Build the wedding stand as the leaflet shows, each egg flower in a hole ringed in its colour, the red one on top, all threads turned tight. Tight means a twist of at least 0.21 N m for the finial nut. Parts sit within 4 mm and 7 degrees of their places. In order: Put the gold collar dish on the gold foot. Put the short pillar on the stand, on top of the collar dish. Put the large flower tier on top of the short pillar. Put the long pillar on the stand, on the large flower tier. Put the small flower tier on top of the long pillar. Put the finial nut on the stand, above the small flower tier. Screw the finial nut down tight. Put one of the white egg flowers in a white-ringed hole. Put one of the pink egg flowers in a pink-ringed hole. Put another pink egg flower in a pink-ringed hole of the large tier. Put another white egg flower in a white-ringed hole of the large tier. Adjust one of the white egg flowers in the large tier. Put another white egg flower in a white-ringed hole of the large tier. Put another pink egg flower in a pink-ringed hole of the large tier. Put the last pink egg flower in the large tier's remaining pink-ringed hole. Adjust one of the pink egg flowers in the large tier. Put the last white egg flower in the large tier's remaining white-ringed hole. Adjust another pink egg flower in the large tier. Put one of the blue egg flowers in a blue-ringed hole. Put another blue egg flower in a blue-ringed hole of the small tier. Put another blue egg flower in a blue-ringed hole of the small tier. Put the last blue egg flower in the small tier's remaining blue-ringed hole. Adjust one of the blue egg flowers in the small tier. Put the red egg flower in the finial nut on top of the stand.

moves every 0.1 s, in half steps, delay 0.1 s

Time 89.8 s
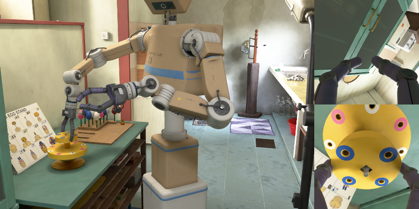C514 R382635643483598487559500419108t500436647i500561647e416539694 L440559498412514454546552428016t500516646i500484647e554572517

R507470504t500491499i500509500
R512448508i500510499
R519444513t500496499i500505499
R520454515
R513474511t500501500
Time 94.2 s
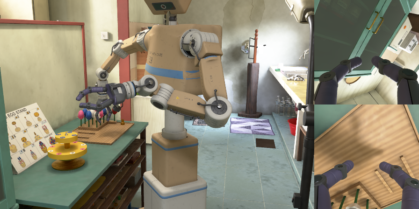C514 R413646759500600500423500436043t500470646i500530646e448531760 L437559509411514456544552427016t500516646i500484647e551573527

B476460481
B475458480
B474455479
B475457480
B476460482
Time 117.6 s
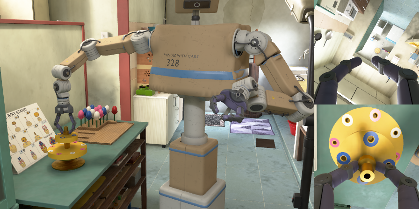C514 R381629643501600499597498477022t500481645i500520646e414526672 L543558461450514414577552463016t500516646i500484647e631573537

R506494502500610500500
R506494502500608500500e498496499
R506494502500608500500
R504494501500608500500
R504494501500608500500
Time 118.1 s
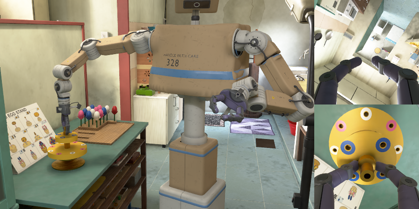C514 R381629643500600498531499405022t500481645i500520646e414526673 L543558461450514414577552463016t500516646i500484647e631572537

R504494499500610500500
R504494499500610500500
R504494499498608499500
R504494499498608499500
R504494499500608500500
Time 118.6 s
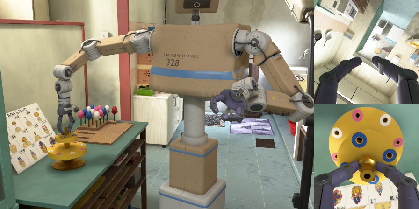C514 R381629643499600499435498424022t500481645i500520646e415526674 L543558461450514414577552463016t500516646i500484647e631572537

R504494499500610500500
R503494499500610500500
R502494501500608500500
R502494501500600500500
R502494501500566500500
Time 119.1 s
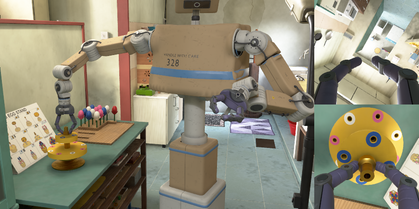C514 R382629643499600501401499514022t500481645i500520646e414528673 L543558461450514414577552463016t500516646i500484647e631572537

hold
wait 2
Rt500517493i500475489
Rt500501500i500499500
Rt500498500i500502500
R504494499t500496500i500504500
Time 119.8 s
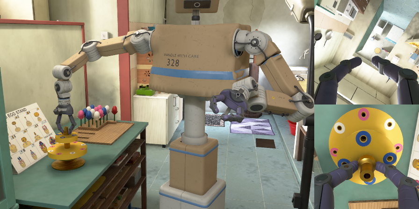C514 R381629643499600501405499533025t500479646i500521646e414528673 L543558461450514414577552463016t500516646i500484647e630572537

R504496499t500494500i500506500
Rt500494500i500506500
Rt500496500
Ri500502500
hold
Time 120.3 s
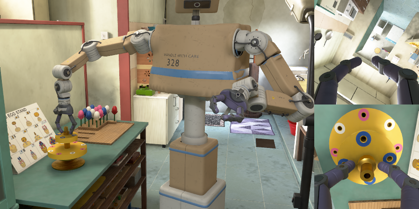C514 R382629643499600501405499533040t500472646i500528646e414528673 L543558461450514414577552463016t500516646i500484647e630573537

hold
R504496501499476502500
R504496501499432502500
R504496501500402500500
R502496501500392500500
R502496501500392500500
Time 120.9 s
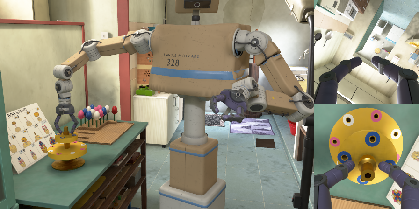C514 R382629643498600500402498480040t500471646i500528646e415527674 L543558461450514414577552463016t500516646i500484647e630573537

R502496501500390500500
R502496501500392500500
R504496501500390500500
R504496501500390500500
R504496501500390500500
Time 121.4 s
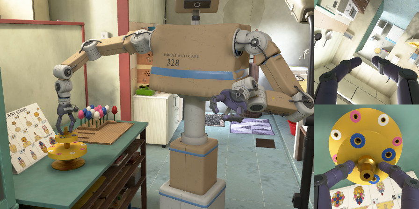C514 R382629643499600499467498406040t500471646i500528646e415527674 L543558461450514414577552463016t500516646i500484647e630573537

R502498501500390500500
R502498501499390502500
R504496501499392502500
R504496501500392500500
R502496501500390500500
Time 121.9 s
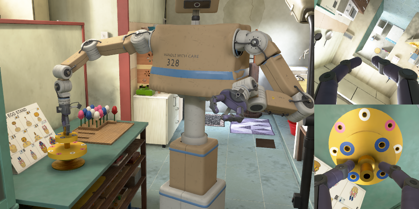C514 R382629643501600498563498422040t500471646i500528646e414527673 L543558461450514414577552463016t500516646i500484647e630573537

R503496499500388500500
R504496499502390501500
R504498501499392502500e494498492
R502496501499394502500
R502496501500392500500
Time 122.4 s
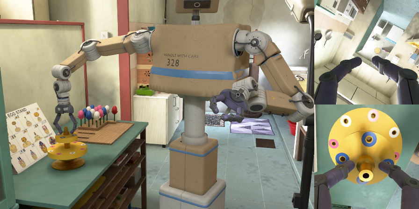C514 R382629643502600499599498515040t500471646i500528646e414526672 L543559461450514414577552463016t500516646i500484647e630573537

R504496501500390500500
R503496499500390500500
R502496501499390502500
R504498501499390502500
R504496501500390500500
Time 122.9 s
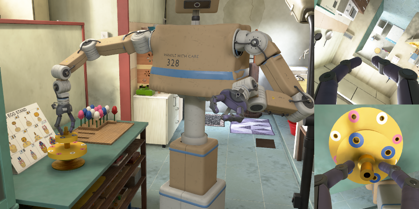C514 R381629643501600501538499592040t500471646i500528646e414526671 L543558461450514414577552463016t500516646i500484647e630573537

R502496501500390500500
R502496501500390500500
R504496501500392500500
R504496501500414500500
R504498501500460500500
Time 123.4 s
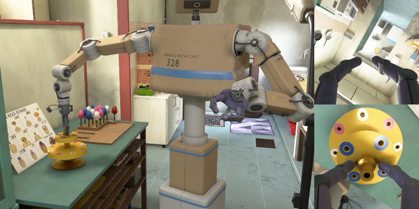C514 R382629643500600502442498582040t500471646i500528646e414526671 L543558461450514414577552463016t500516646i500484647e630573537

hold
hold
R502496501499500502500
hold
hold
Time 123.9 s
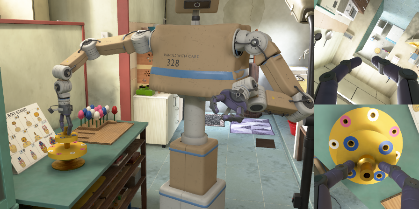C514 R381629643499600502435498576040t500471646i500528646e414526672 L543558461450514414577552463016t500516646i500484647e630573537

R503496499500516500500t500511500i500488500
R503496499500532500500
R504496501500538500500t500511500i500489500
R504494501500538500500t500507497i500488495
R502496501500522500500t500519491i500470485
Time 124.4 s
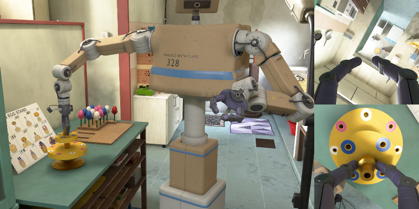C514 R382629643500600502456498590026t500479647i500521648e414526672 L543558461450514414577552463016t500516646i500484647e630573537

R502496501500516500500t500530483i500457472e496496492
R502494501500546500500
R502494501500586500500t500532483i500456472
R502492501499606502500t500532483
R502492501499610502500
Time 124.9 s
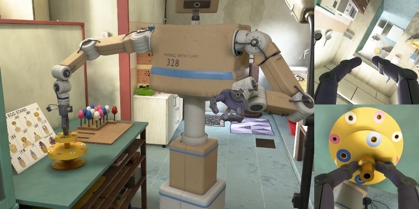C514 R381629643501600501512499599022t500480645i500520646e413526671 L543558461450514414577552463016t500516646i500484647e631573537

R501492503500608500500
R501492503500610500500
R503492503500608500500
R503492503500610500500
R503492503500610500500
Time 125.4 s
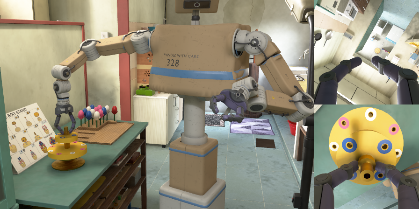C514 R381629643502600500591498542022t500480645i500520646e414527672 L543558461450514414577552463016t500516646i500484647e631572537

R504492501502610501500
R504492501500608500500
R504492501500608500500
R504492501500610500500
R504492501500612500500
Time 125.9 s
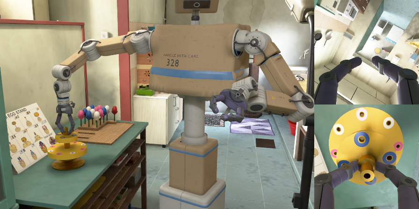C514 R381629643501600499583498444022t500480645i500520646e414527673 L543558461450514414577552463016t500516646i500484647e631572537

R506494502500610500500
R506492502500610500500
R504492501500606500500
R504494501500610500500
R504492499500608500500e499496497
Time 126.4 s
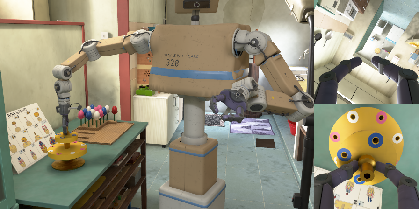C514 R381629643499600499494499400022t500480645i500520646e415527674 L543558461450514414577552463016t500516646i500484647e631572537

R504492499500608500500e498496495
R504494499500612500500
R504492499500608500500
R504492499499608502500
R504494499499610502500
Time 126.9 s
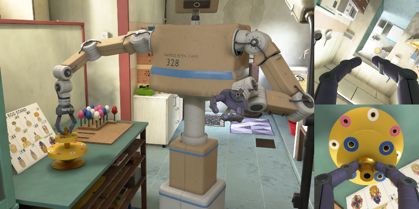C514 R381630643498600500412499452022t500480645i500520646e415527674 L543558461450514414577552463016t500516646i500484647e631572537

R503492499498610499500
R503492499498602499500
R503494499500562500500
R502492501500524500500
hold
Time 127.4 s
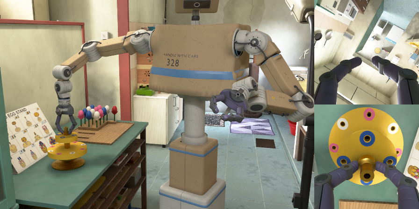C514 R381630643499600501402499520022t500480645i500520646e415528673 L543558461450514414577552463016t500516646i500484647e631572537

hold
R502494501t500517493i500475489
Rt500501500i500499500
R504494501t500498500i500502500
R504496501500492500500t500496500i500504500
R504496501500456500500t500494500i500506500
R504496501500416500500t500493500i500507500
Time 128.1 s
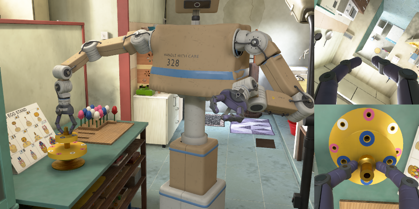C514 R381629643499600501401499513030t500476646i500523646e415528673 L543558461450514414577552463016t500516646i500484647e630573537

R504496501500398500500t500496500i500504500
R504496501499396502500
R502498501499394502500
R504498501500390500500
R504496501500394500500
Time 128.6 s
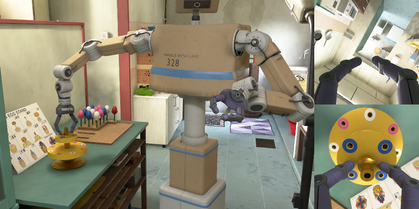C514 R381629643498600499432498426040t500471646i500528646e415527674 L543558461450514414577552463016t500516646i500484647e630573537

R502496501500392500500
R502496501500392500500
R504496501500392500500
R504496501500394500500
R502496501499392502500
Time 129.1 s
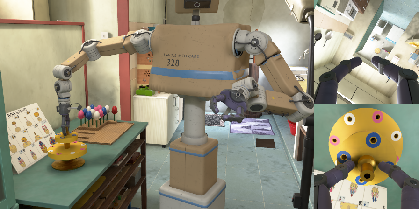C514 R381629643500600498526498404040t500471646i500528646e415527674 L543558461450514414577552463016t500516646i500484647e630573537

R502498501499394502500e496496492
R504496501502394501500
R503496499502394501500
R504498499500392500500
R504496501500392500500
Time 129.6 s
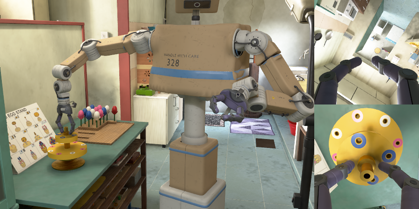C514 R381629643502600499596498470040t500471646i500528646e414527672 L543558461450514414577552463016t500516646i500484647e630573537

R502496501500392500500
R502496501500394500500
R504496499499396502500
R504496499499394502500
R502496501500392500500
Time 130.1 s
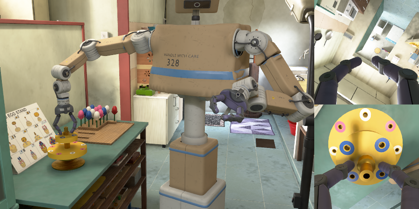C514 R382629643502600501576498565040t500471646i500528646e414527671 L543558461450514414577552463016t500516646i500484647e630573537

R502496501500392500500
R502496501500394500500
R504496501500392500500
R504498501500400500500
R504498501500436500500
